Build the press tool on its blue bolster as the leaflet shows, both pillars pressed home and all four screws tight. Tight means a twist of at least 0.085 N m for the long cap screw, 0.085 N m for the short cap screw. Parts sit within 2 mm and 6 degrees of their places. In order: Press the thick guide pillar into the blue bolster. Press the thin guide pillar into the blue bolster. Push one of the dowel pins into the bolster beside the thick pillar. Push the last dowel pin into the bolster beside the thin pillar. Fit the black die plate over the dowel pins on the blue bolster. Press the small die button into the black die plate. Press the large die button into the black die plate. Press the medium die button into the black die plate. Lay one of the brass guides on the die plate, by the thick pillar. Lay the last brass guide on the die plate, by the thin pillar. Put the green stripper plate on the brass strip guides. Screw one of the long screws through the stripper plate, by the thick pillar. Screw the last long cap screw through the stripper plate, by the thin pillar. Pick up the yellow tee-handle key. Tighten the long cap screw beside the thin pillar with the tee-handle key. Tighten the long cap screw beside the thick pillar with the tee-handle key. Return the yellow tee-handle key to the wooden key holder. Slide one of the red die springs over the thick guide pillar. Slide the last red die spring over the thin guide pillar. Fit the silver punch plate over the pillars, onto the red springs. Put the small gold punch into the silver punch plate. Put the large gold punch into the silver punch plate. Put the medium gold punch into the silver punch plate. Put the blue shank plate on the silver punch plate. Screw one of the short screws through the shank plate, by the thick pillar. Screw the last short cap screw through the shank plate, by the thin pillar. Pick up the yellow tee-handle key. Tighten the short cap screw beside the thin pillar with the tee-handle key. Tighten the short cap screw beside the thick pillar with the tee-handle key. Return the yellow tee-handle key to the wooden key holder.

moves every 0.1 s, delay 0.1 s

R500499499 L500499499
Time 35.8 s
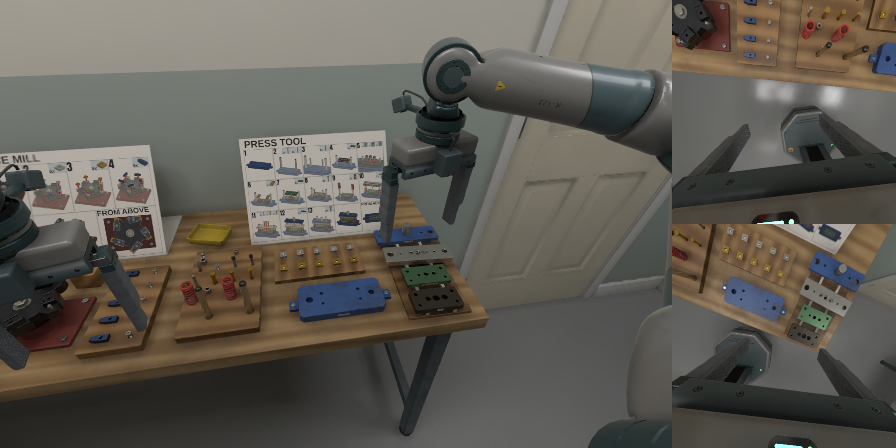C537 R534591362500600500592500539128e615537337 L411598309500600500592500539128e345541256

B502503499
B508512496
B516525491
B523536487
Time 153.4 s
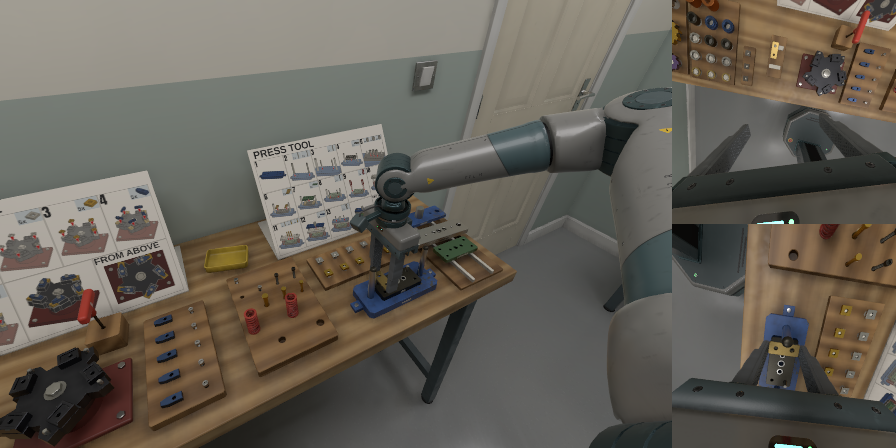C537 R524637372500600500453500588055e600540348 L371578265500600499568500573128e334543197

R500506499
R501505499501500500500
R501505499
R501505499
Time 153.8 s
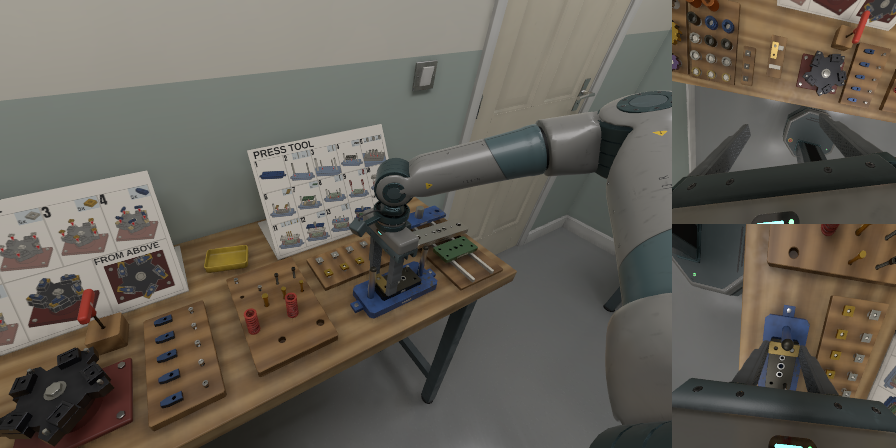C537 R524639372501600501453500588055e600541348 L371578265500600499568500573128e334543197

R500506499
R500506499
R501505499
hold
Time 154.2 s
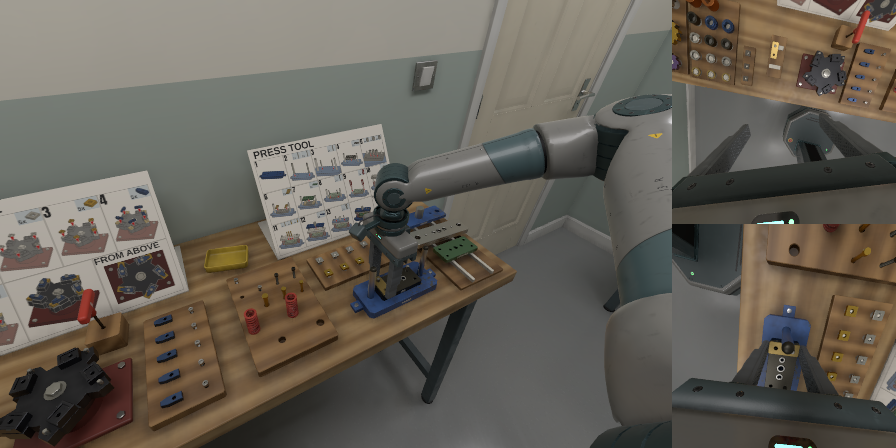C537 R524642372501600501453500588055e599542349 L371578265500600499568500573128e334543197

hold
R501499499
hold
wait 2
R500499499500500500510
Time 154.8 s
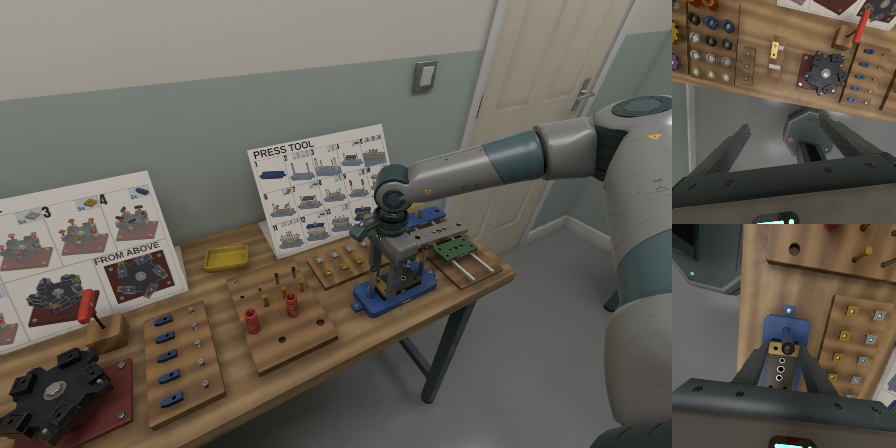C537 R524642372501600501453500588055e599542349 L371578265500600499568500573128e334543197

R500499499500500500509
hold
R501493500
R501485500
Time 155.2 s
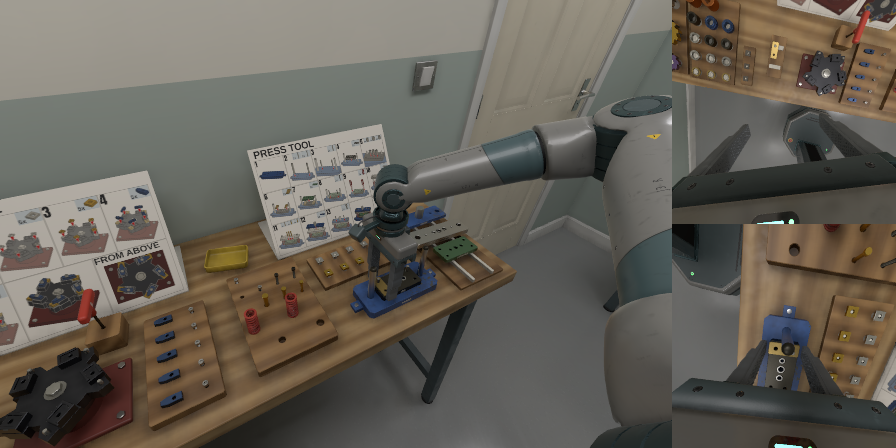C537 R524641372501600501453500588064e599542349 L371578265500600499568500573128e334543197

R496469500500496500500
R489456501500491500500
R481448503500485500500e486475502
R473448505499480500508e478474505
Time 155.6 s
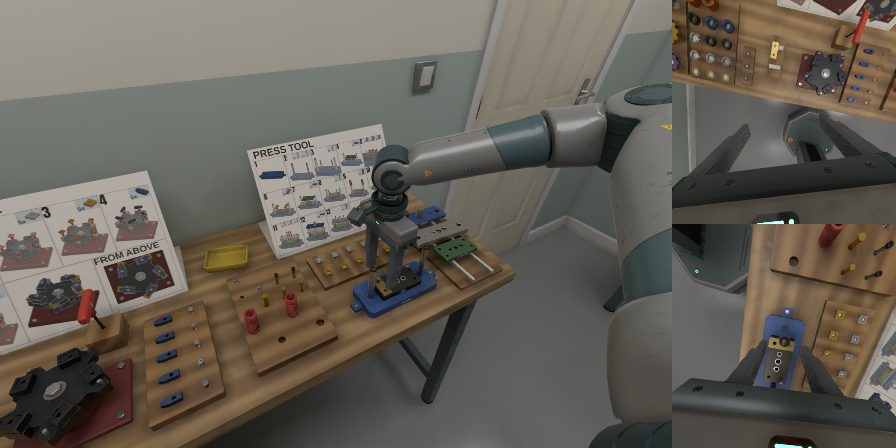C537 R520628373500600501444499583064e598536348 L371578265500600499568501573128e334543197

R461460508499470500500e465479511
R448476510499461500500
R440488512500454500500
R436492513500452500500
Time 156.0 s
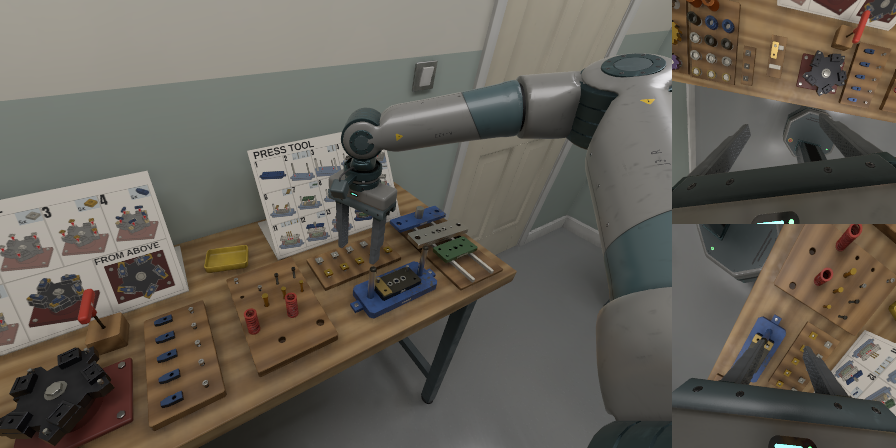C537 R503617377501600500414501551072e583531354 L371578265500600499568501573128e334543197

R436492513500451501500
R437492512500451501500
R445494510500457501500
R455497508500465501500e453506506
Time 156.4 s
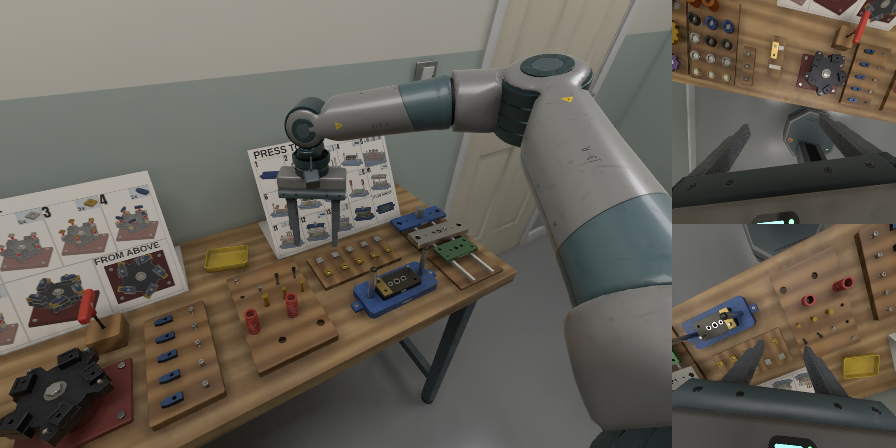C537 R480614381501600499400501493072e561532358 L371578265500600499568500573128e334543197

R472498506501477501500e470504503
R487499503e485501501
hold
hold
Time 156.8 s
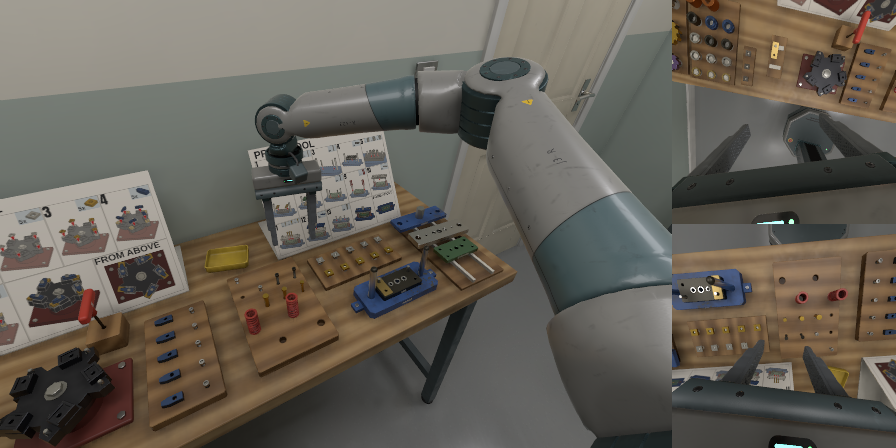C537 R473614383501600500404501473072e554533359 L371578265500600499568500573128e334543196

hold
R501499499
B500500505
B500500515
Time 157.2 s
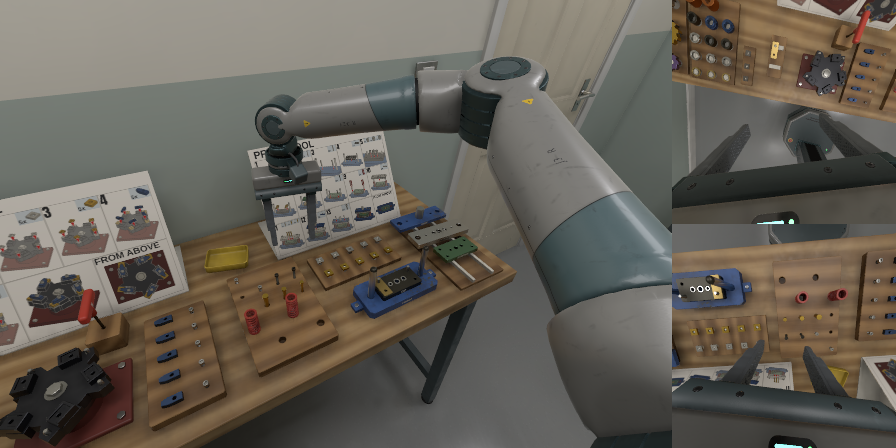C537 R473614383500600500404500473072e554533359 L371578265500600499568500573128e334543196

B500500527
B500500539
B500500549
B500500558
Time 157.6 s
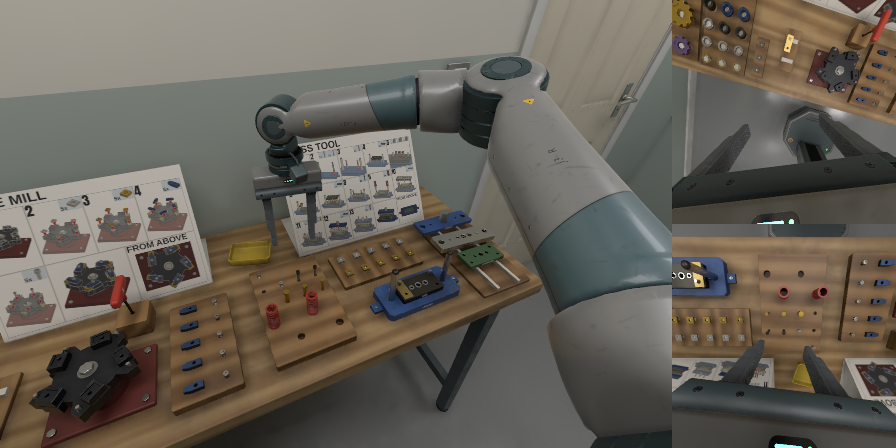C537 R473614383500600500404500473072e554533359 L371578265500600499568501573128e334543196

B499501566
B499501572
B500500575
B500500576
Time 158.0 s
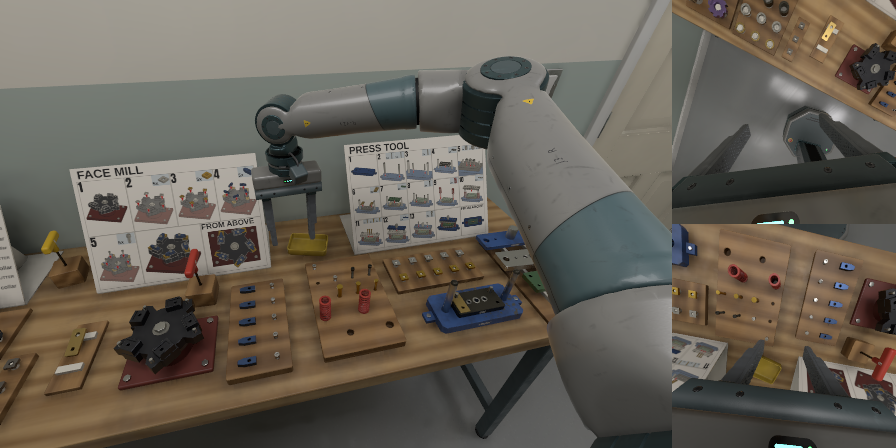C537 R473614383500600500404500473072e554533359 L371578265500600500568500573128e334544197

B499500575
B499500573
B500500568
B500501561
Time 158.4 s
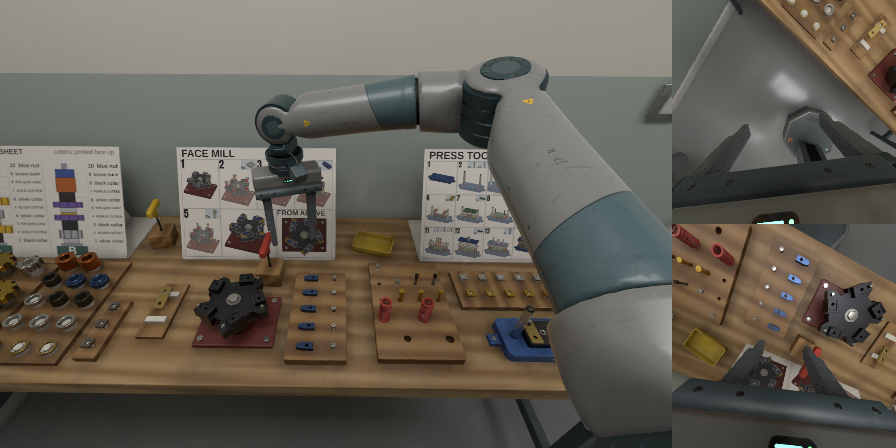C537 R473614383500600500404500473072e554533359 L371578265500600500568500573128e334544197

B500501552
B500500542
B500500531
B500500519
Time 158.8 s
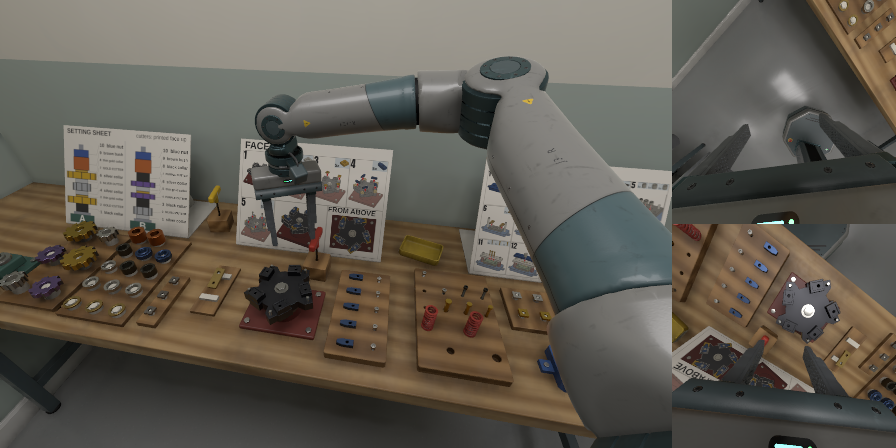C537 R473614383501600500404501473072e554533359 L371578265500600500568500573128e335543197

B500500508
hold
hold
hold
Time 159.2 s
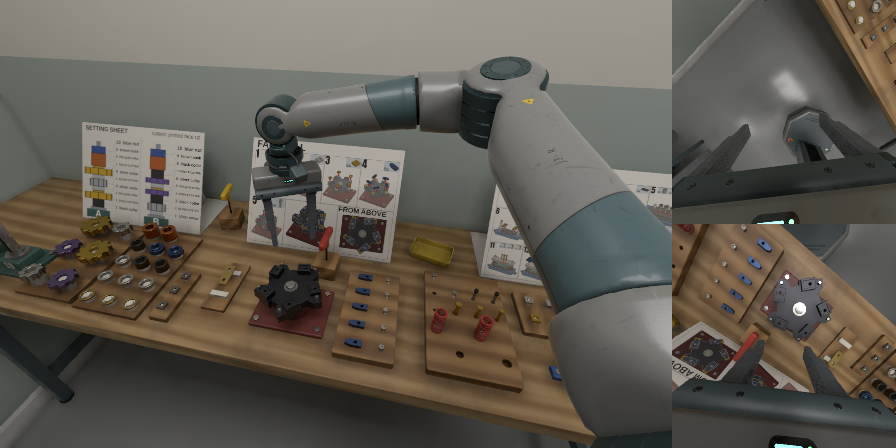C537 R473614383500600500404500473072e554533359 L371578265500600499568500573128e334543197

hold
R501494499
R499489500500498500500
R484485501500488500500
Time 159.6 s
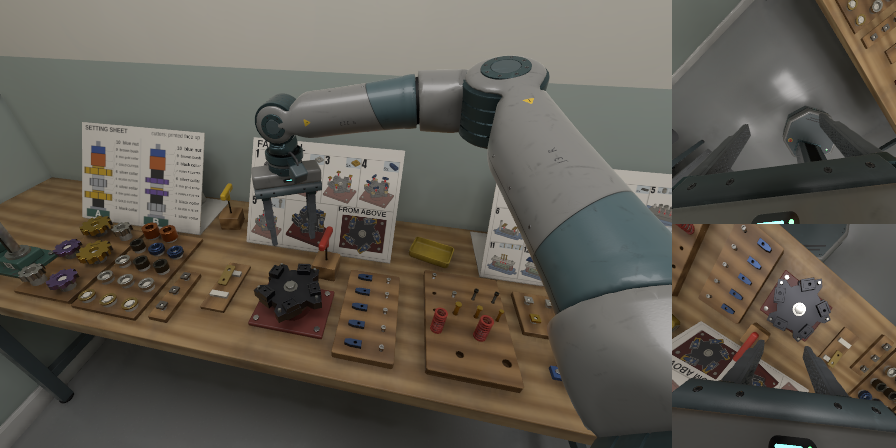C537 R473613383500600500404500473072e554532359 L371578265500600499568500573128e334544196

R466485501500477500500
R449491502500466500500
R439497503500460500500
R435502504500456500500
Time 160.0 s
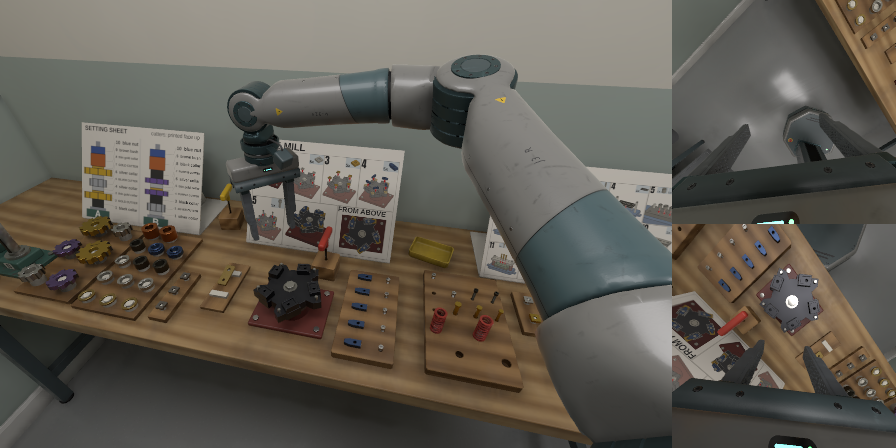C537 R457609384501600500420500440072e537533359 L371578265500600499568500573128e334544197

R436506504501457501500
R447520503501463501500
R459535502501470501500
R470550501501478501500
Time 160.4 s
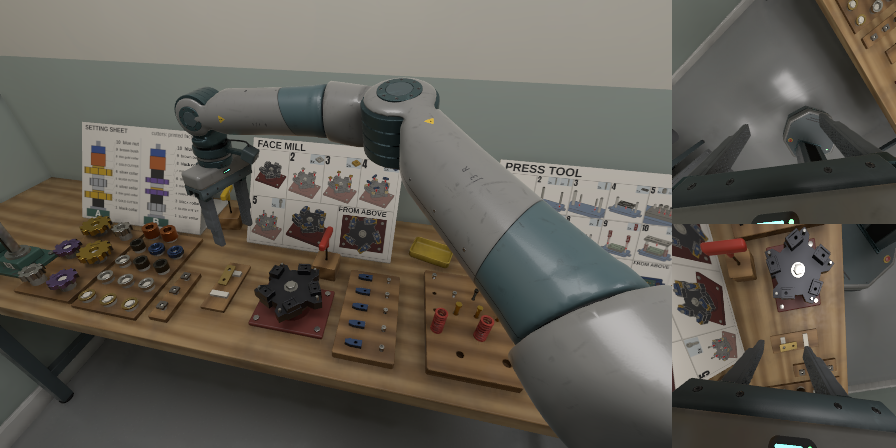C537 R436616385501600499457500410072e516542355 L371578265500600499568500573128e335543197

R477556502501484501500
R484551501501488501500
R489541501501491501500
R494528500
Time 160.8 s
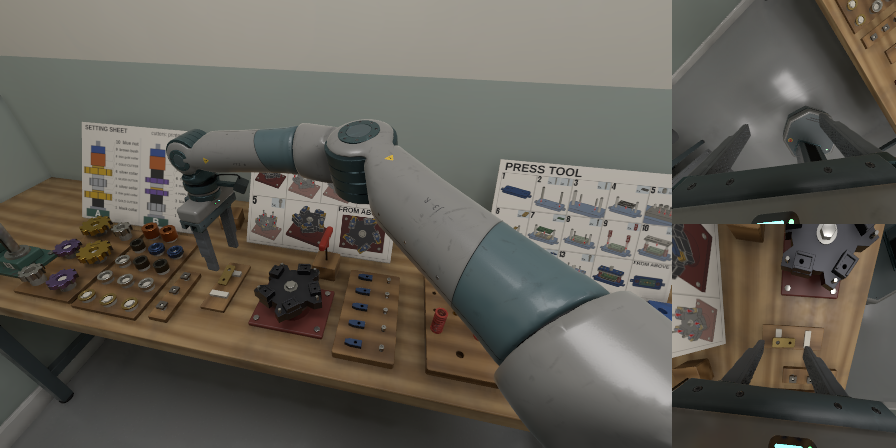C537 R429634386500600500474500403072e507554352 L372578265500600499568500573128e335543197

R497519499501497500500
R500510500
hold
hold
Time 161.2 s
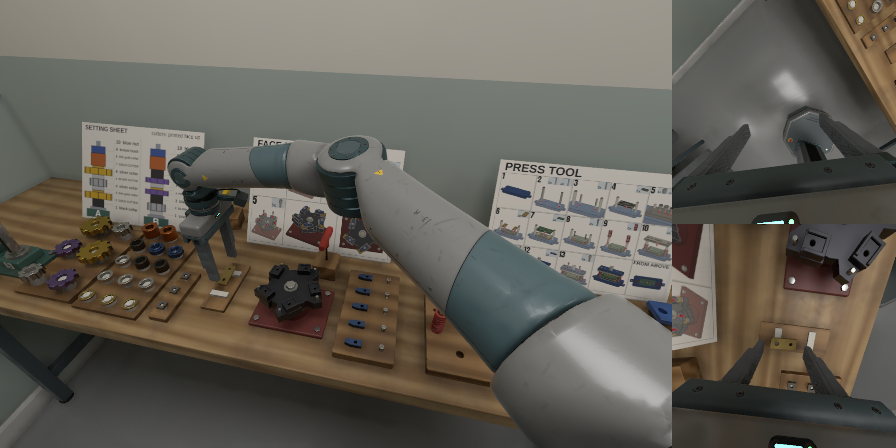C537 R428639386500600500476501403072e505557352 L371578265500600499568500573128e335543197

hold
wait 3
R501501499504500500495
R501504499508500500500
R502506499511500500500
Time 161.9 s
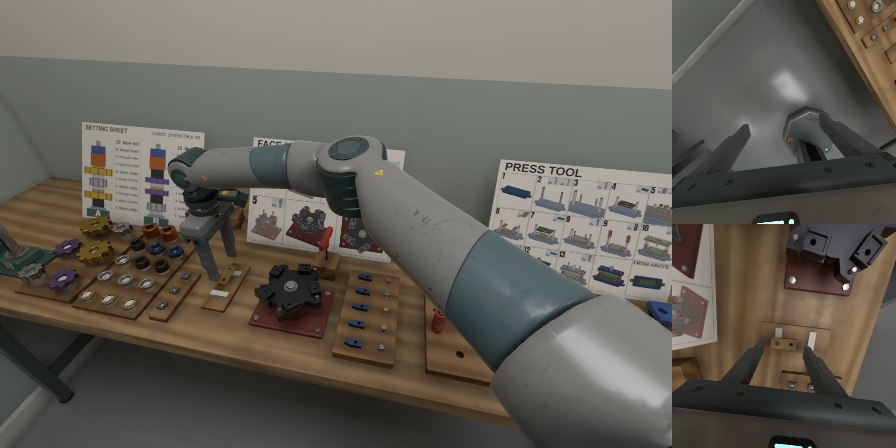C537 R427640386500600503476503403067e506557352 L371578265500600499568500573128e335543197

R502507500512500500500
R502510500
R501514499504500500500e496506499
R501513499e495506498
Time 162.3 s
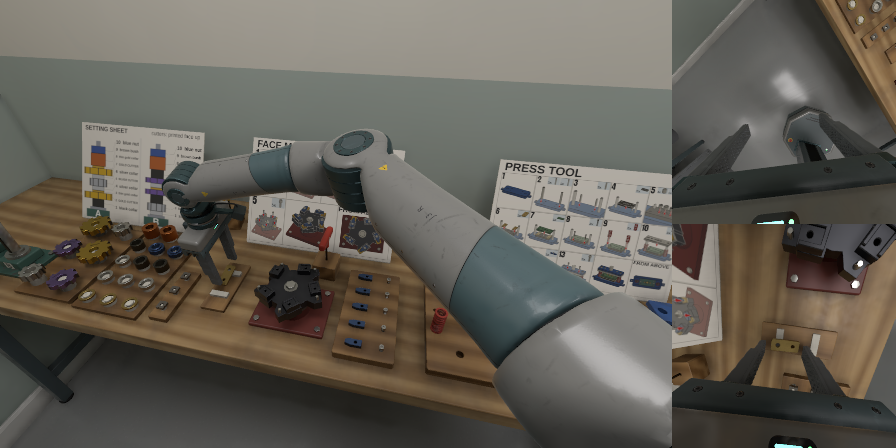C537 R428643386501599515476515404067e507556353 L371578265500600499568500573128e334543197

R501509499
hold
R502501499
hold
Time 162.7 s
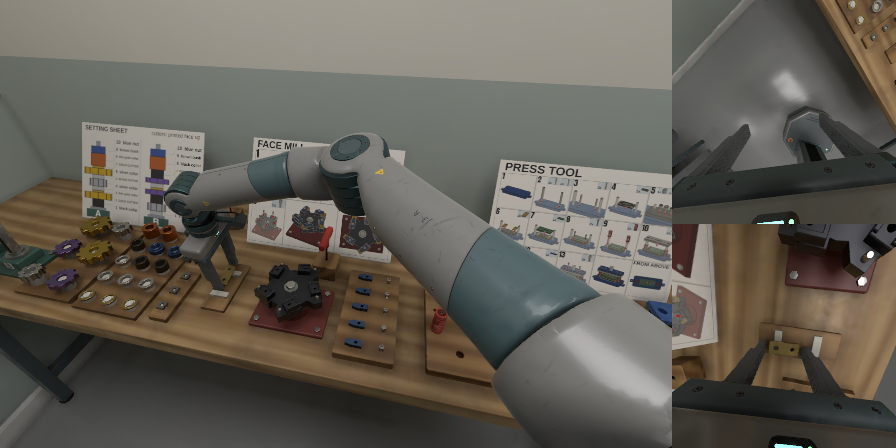C537 R427647386501599516476516404067e506557352 L371578265500600499568500573128e335543197

R502499499500500500460
R501499499500500500460
R501499499500500500460
R501499499500500501490
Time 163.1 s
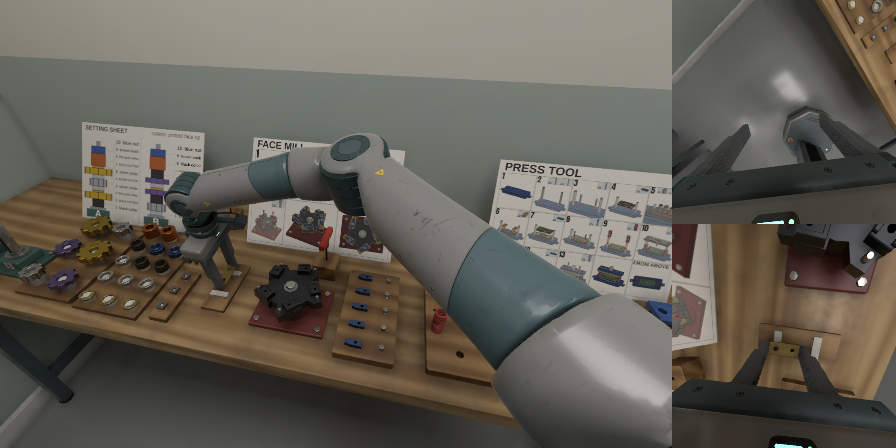C537 R428647386501599516476516404055e506557352 L371578265500600499568500573128e334543197

R501499499500500501490
R501499499500500500490
hold
R501499499500500500500
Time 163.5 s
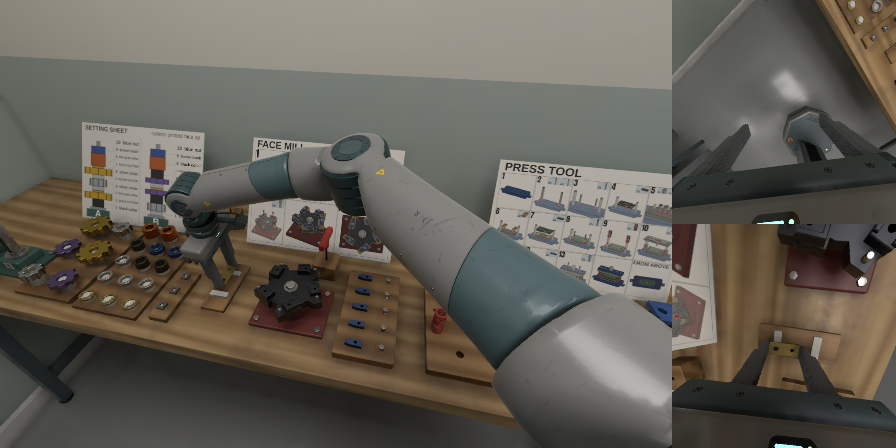C537 R427647386501599516476515404055e506557352 L371578265500600499568500573128e334543197

hold
hold
R502499500
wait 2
R502492500
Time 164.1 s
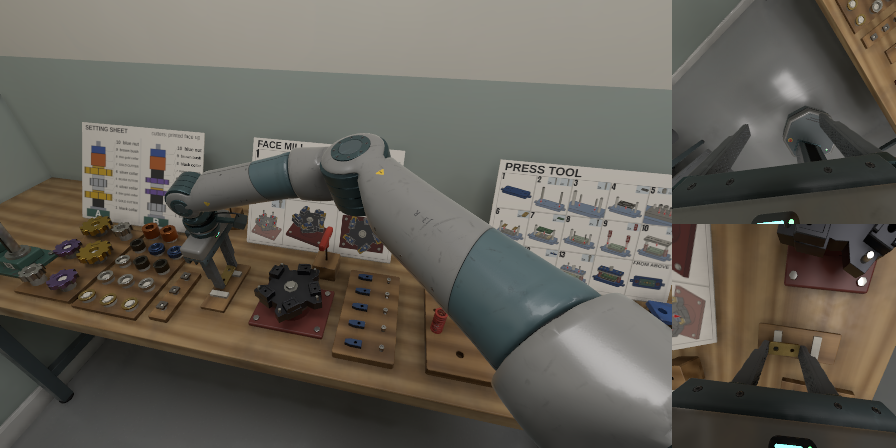C537 R427647386500599516476515404055e507557353 L371578265500600499568500573128e335543197

R503483500
R507468499500498500500
R514455498499497500500
R520445498498495499500
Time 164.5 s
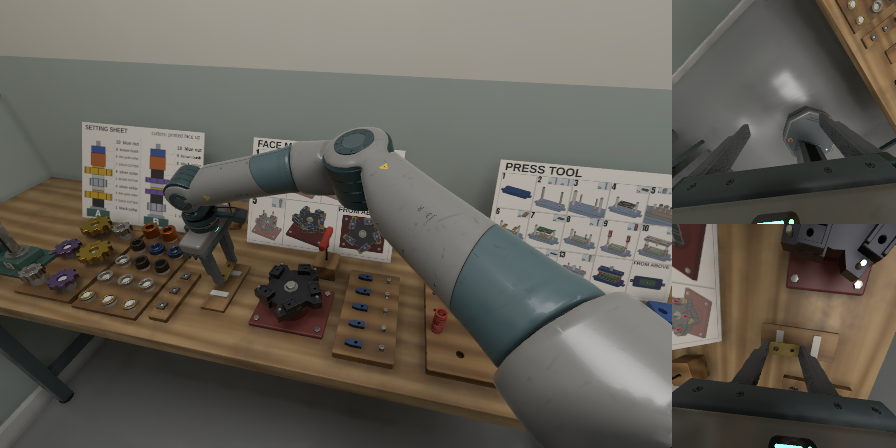C537 R429640386500599516478515404055e510551354 L372578265500600499568500573128e335543197

R524441499498495499500
R528443498498494499500
R532449498498493499500
R544466497496490499500
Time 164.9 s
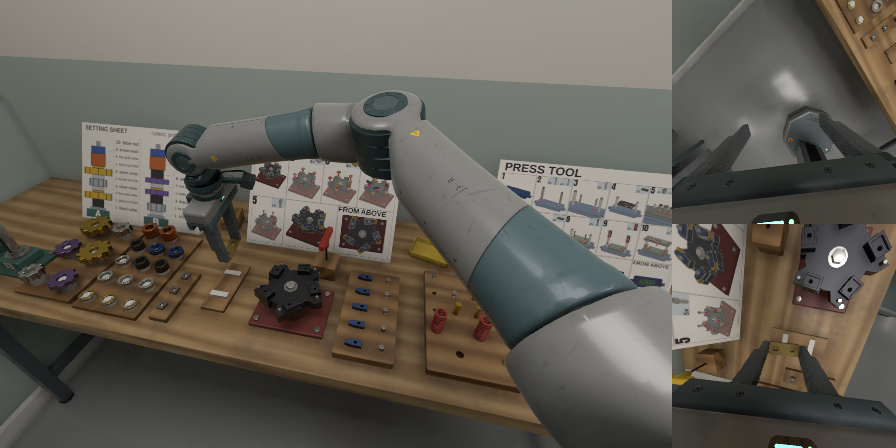C537 R437620386500599514484514402055e521538356 L371578265500600499568500573128e334543197

R555483497495487498500
R564495497495485498500
R567499497495484498500e560500507
R567500497495484499500e560501504
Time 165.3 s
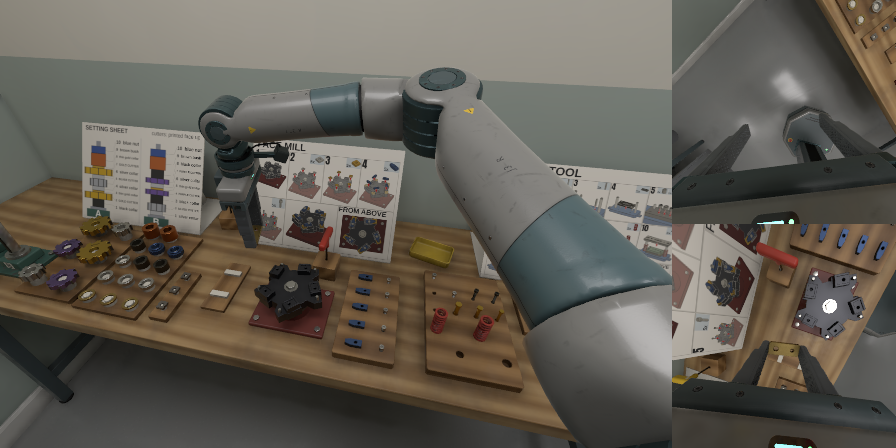C537 R457613385500600509501509400055e543536359 L371578265500600499568500573128e334543197

R566500497495484499500e560500500
R566500496495484499500e558503498
R564500496495485499500
R556501497496487499500
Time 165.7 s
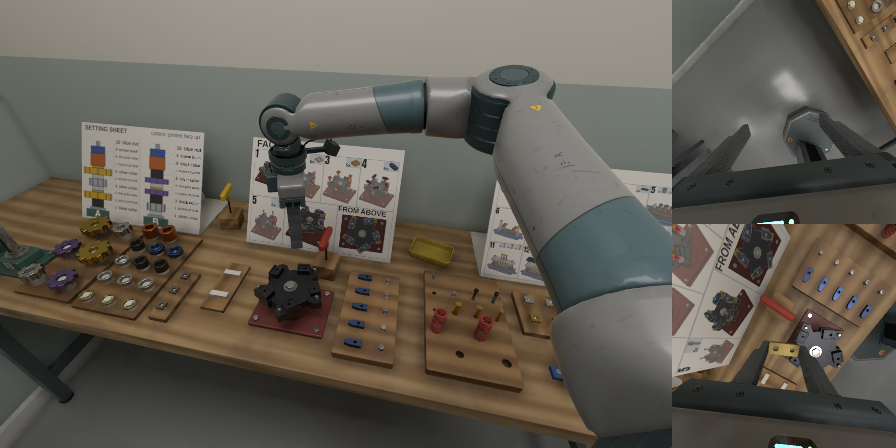C537 R480613384499600504521504402055e565536359 L371578265500600500568500573128e334543196

R544502498497489499500
R527501498
hold
hold
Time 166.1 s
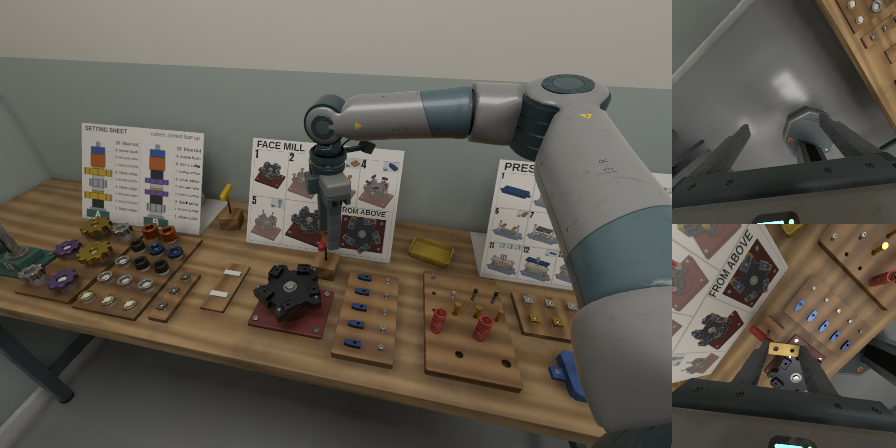C537 R494614383500600500533500406055e575538357 L371578265500600499568500573128e334544196

R501499499500500500500
hold
R501499500
B500500494
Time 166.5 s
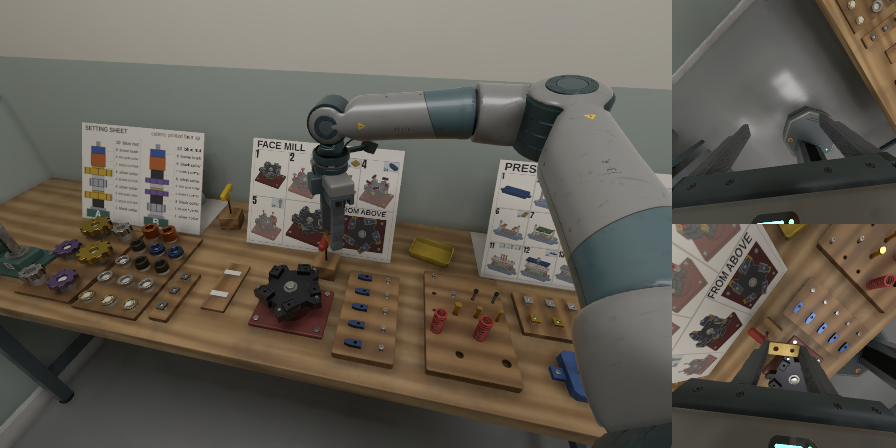C537 R494614383500600500533500406055e575538357 L371578265500600499568500573128e334544196

B500500483
B500500470
B500500459
B500500449
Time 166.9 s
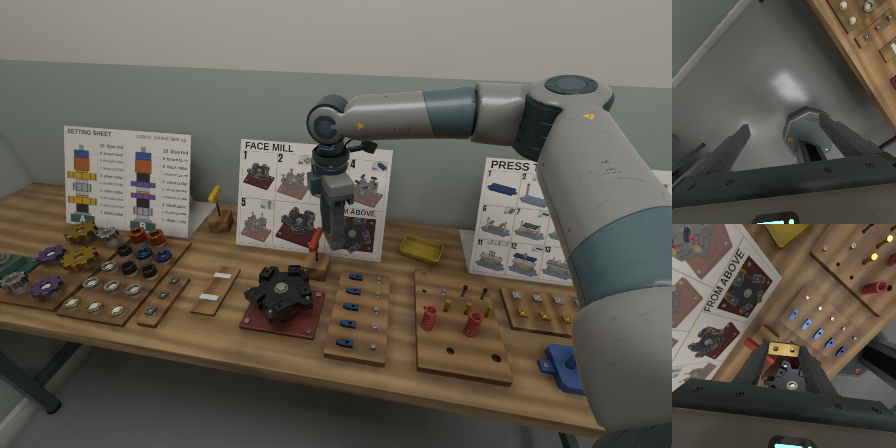C537 R494614383500600500533500406055e578538356 L371578265500600500568500573128e334544200

B500500440
B500500433
B500499428
B500499425
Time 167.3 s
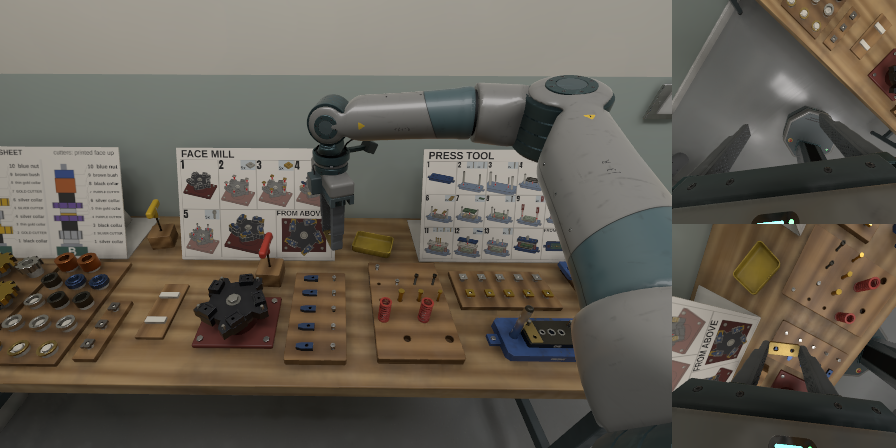C537 R494614383500600500533500406055e580538355 L371578265500600499568500573128e334544201

B500500424
B500500425
B500500428
B500500433
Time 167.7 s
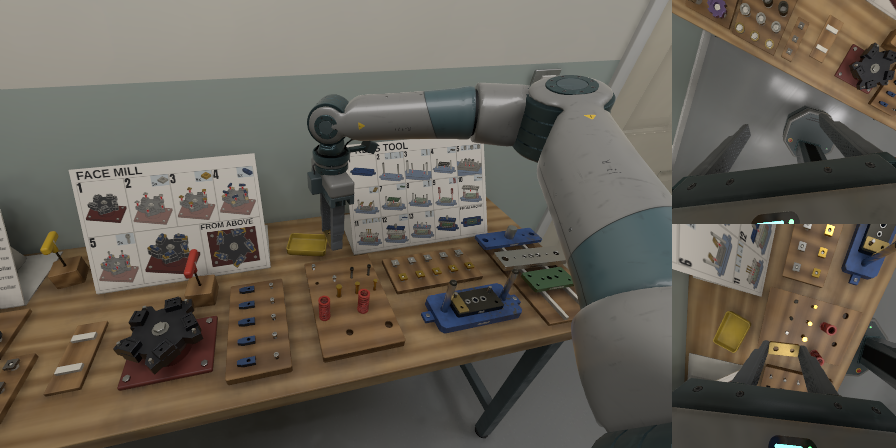C537 R494614383500600500533500406055e579538355 L371578265500600499568500573128e334544201

B500500440
L501499499 B500499449
B500500459
B500500470
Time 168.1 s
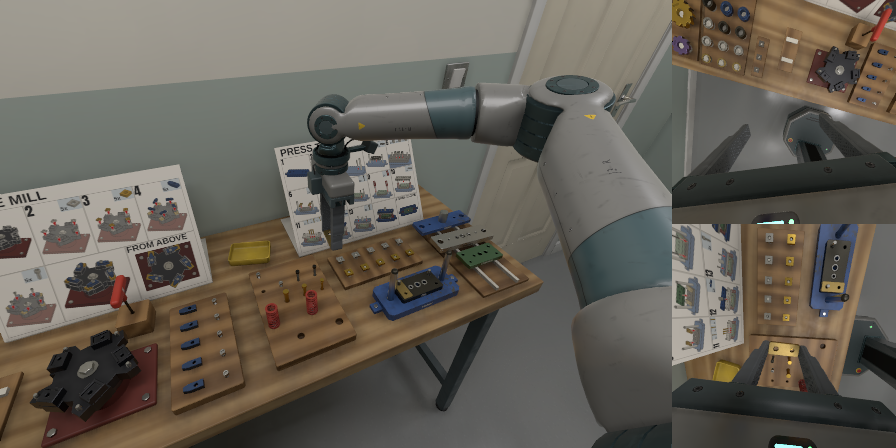C537 R494614383500600500533500406055e577538356 L371578265500600499568501573128e334544199

B500500482
hold
hold
R513498499500499500500 B500500500
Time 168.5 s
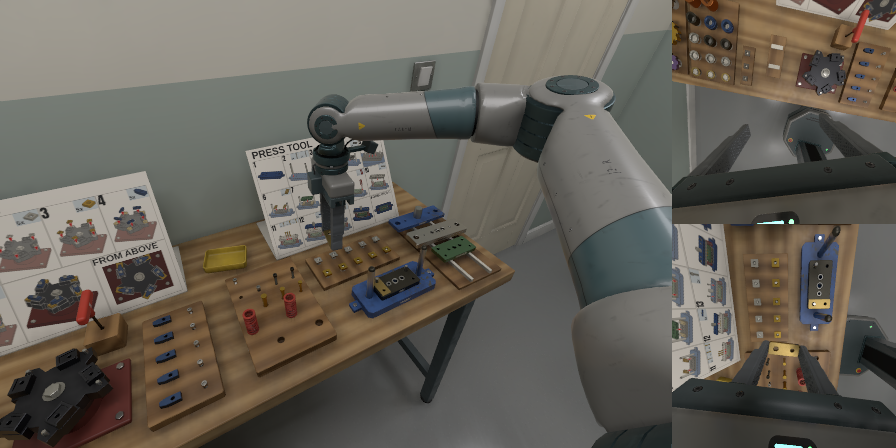C537 R494614383500600500533500406055e575538357 L371578265500600499568501573128e334544196

R526498499500498500500
R542503499500496500500
R550511499500495500500
R554518499500495500500
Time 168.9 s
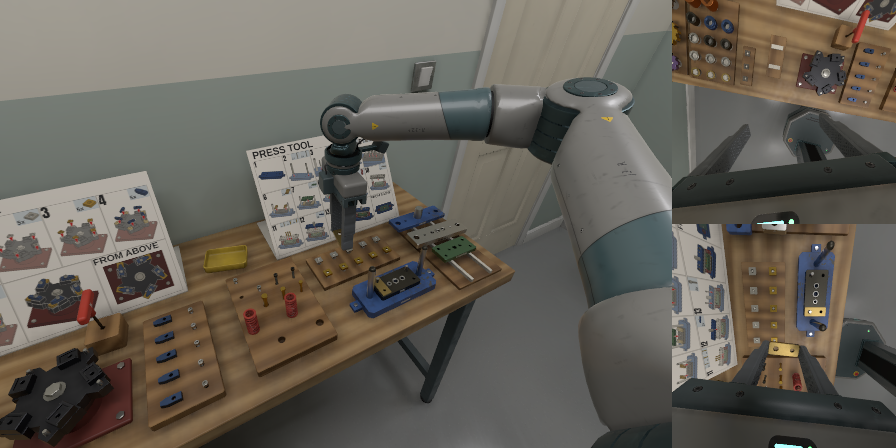C537 R504615383500600500536500407055e587540354 L371578265500600499568500573128e334544196

R555521499500495500500
R555522499500495500500e543512481
R555522498500495500500
R552523498500495499500
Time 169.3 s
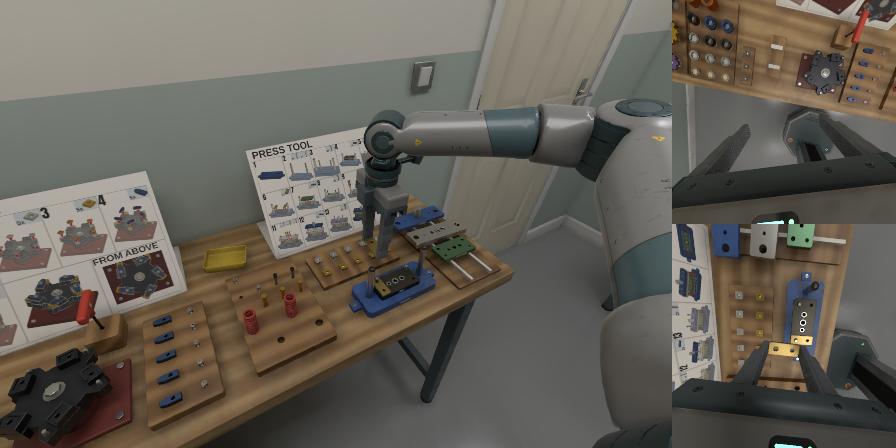C537 R524623383499600500542501409055e603545347 L371578265500600499568500573128e334544196

R548524498500496499500
R538524499500496499500
R527522499
R514518499
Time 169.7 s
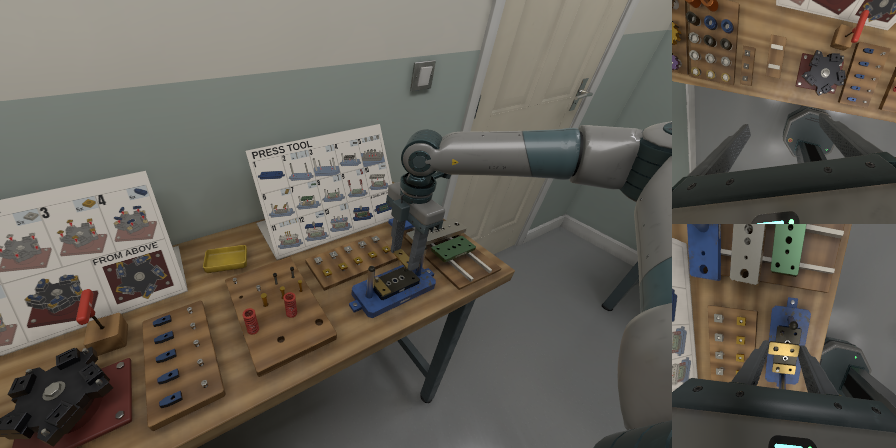C537 R540632383500600500547500412055e613550341 L371578265500600499568500573128e334544197

R505514499
R501508500500500500500
hold
R500500499
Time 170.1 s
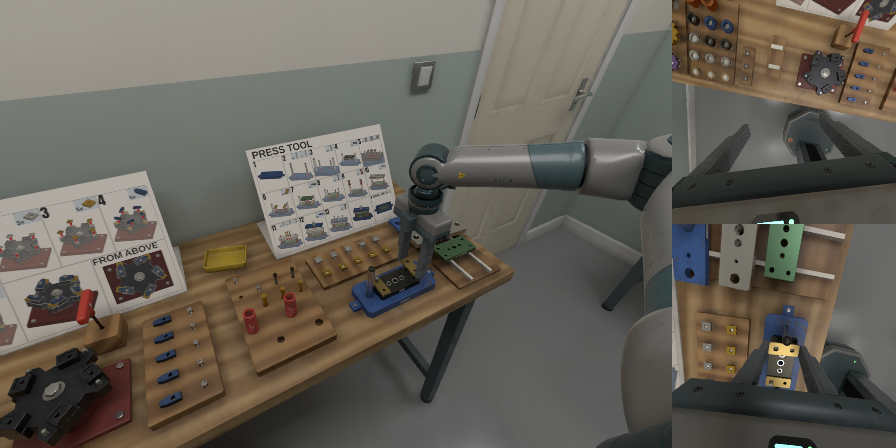C537 R542637383500600500547500412055e614551341 L371578265500600499568500573128e334544197

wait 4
R500498499
hold
hold
R500499499
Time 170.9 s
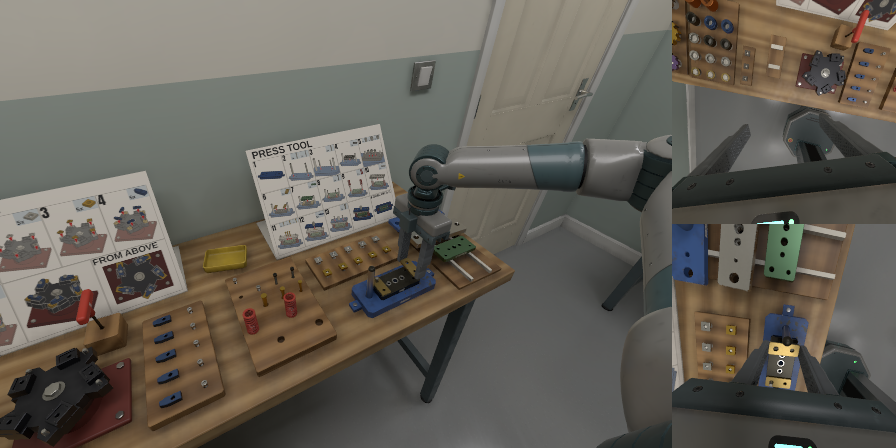C537 R542637383500600500547500412055e614551341 L371578265500600499568500573128e334544197

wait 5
R501500499498500500500
R501501500494500498500
R501503500492500498500
R501504500494499498500
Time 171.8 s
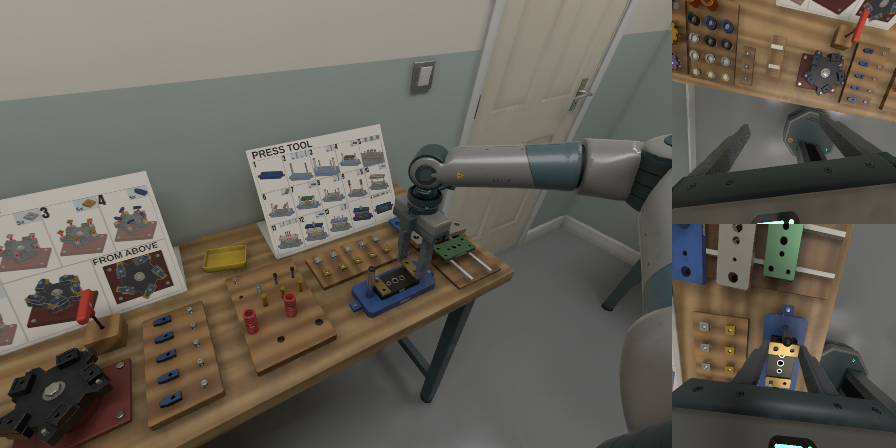C537 R542637383501600496547496412055e611552343 L371578265500600499568500573128e334544197

R501505499
R501505499
R501506499
R501506499
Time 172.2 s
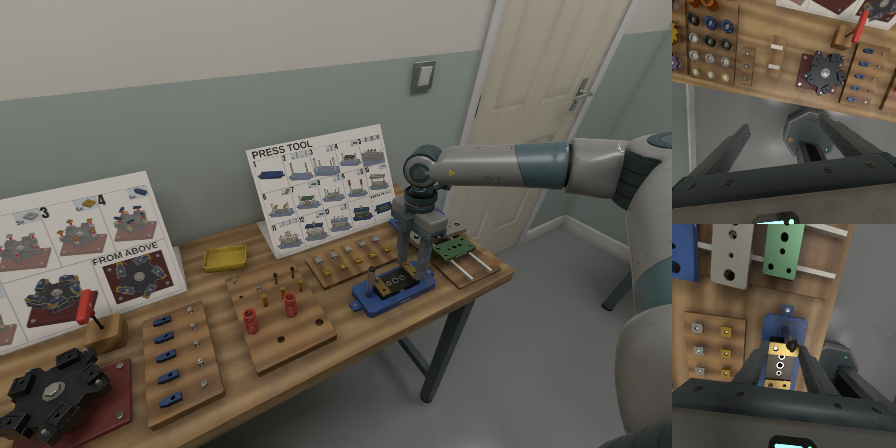C537 R542639383502600492548492413055e610553343 L371578265500600499568500573128e334543197

R501506499
R501506499
R501505499
hold
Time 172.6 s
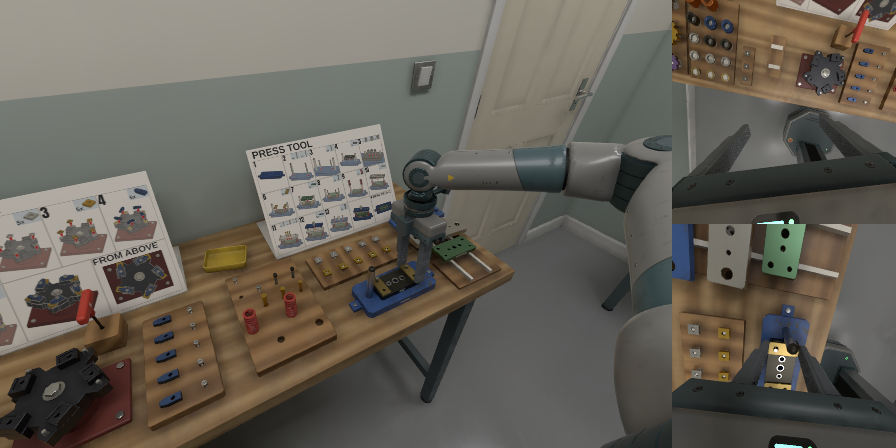C537 R542642383502600492548492413055e610553343 L371578265500600499568500573128e334543197

hold
hold
R501499500500500500500
hold
hold
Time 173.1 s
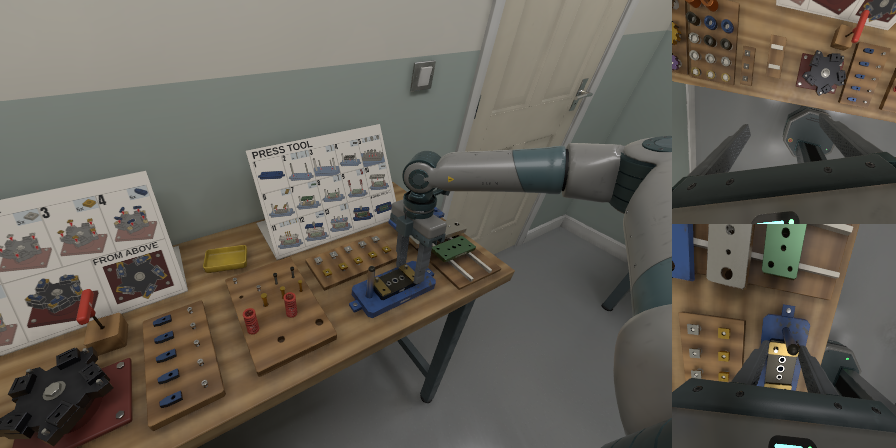C537 R542642383502600492548492413055e610554343 L371578265500600499568500573128e334544197

hold
R501499499
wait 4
R501499499500500500510
R500499499500500500509
hold
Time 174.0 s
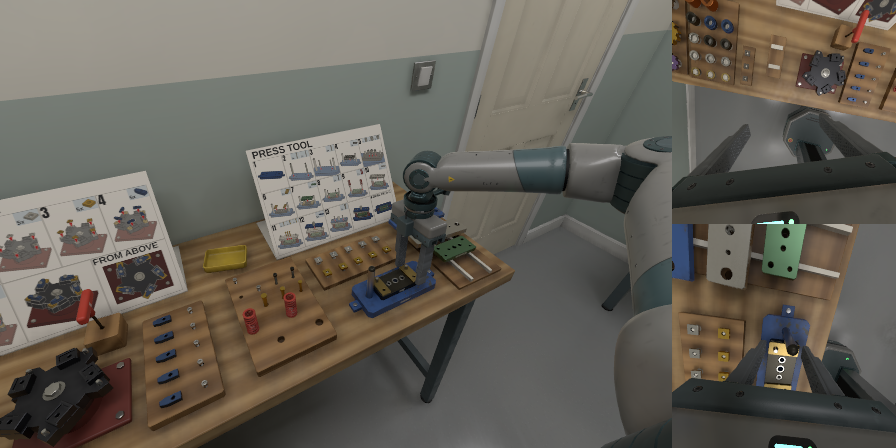C537 R542642383502600492548492413064e610554343 L371578265500600499568500573128e334543197

hold
R501496499
R501488499499501500500
R507481503500501500500
R518479512501501500500
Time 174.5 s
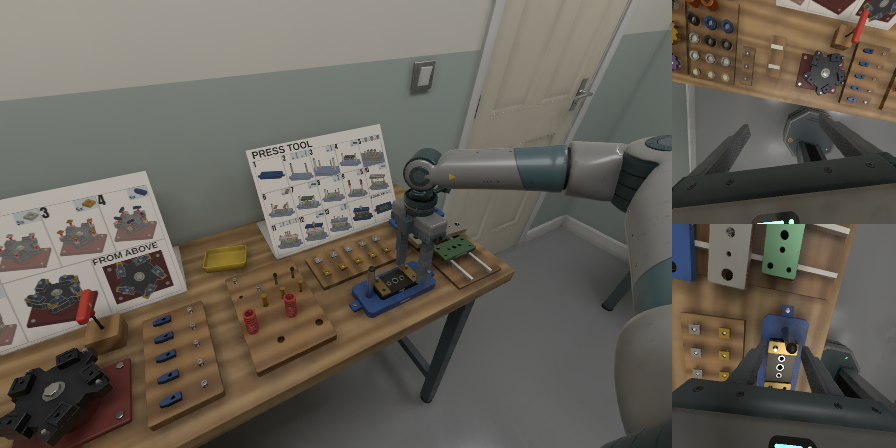C537 R543639383502600492547492412064e611552343 L371578265500600499568500573128e334543197

R531482522502500500500
R541488529503501501500
R545493533503501501508
R548497534503501501500
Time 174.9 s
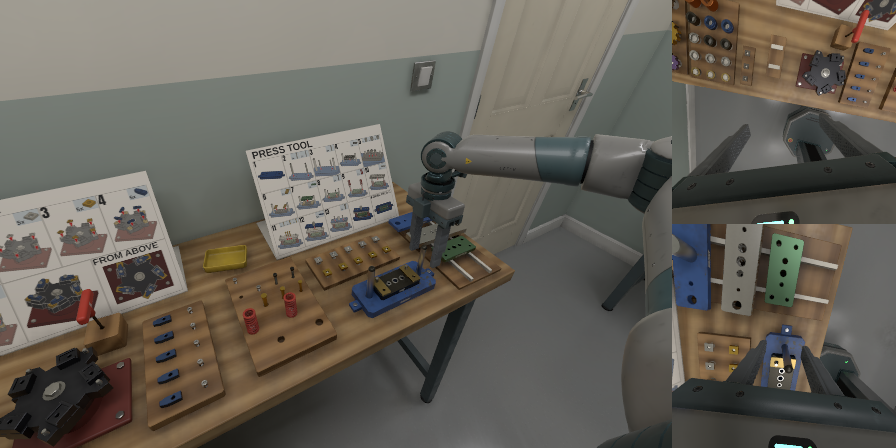C537 R555634393501600495547495412072e616552339 L371578265500600499568500573128e334544197

R546499533503500500500e508499493
R544501531504501500500
R538503527
R531505522503501500500
